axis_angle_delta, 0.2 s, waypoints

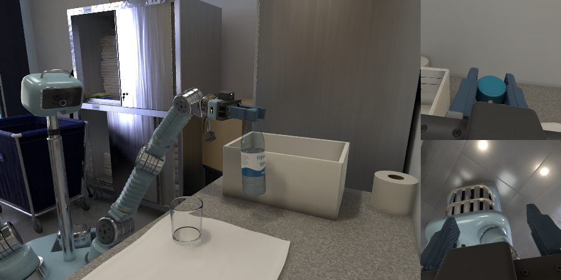R 425 -202 925, 0 0 -100, 0 -100 0, 94. L 493 608 1205, 76 65 -7, 65 -76 -1, 35. Camera 1181 305 1322, -94 25 -24, 25 97 0

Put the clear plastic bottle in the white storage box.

right rotation: 0.70 -0.71 0.05 0.1
left position: -3.2 -1.7 4.1; rotation: 0.64 -0.75 0.14 3.5; gripper: 2.7
